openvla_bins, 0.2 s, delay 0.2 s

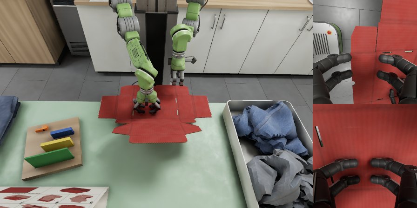R -47 34 987, -2 64 77, 100 0 3, 20, tips 19 -19 127, 18 18 127, -18 17 127, -18 -18 127. L 106 -120 1034, -1 75 66, 3 66 -75, 48, tips 18 32 130, 18 -32 131, -18 -32 131, -18 32 131. Base. Camera 1590, 3 -62 -78

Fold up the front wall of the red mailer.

127 128 128 128 128 128 81 127 126 130 128 130 129 128 130 129 128 126 130 126 147 147 119 129 128 98 128 128 128 128 128 128 128 128 128 128 128 128 128 128 128
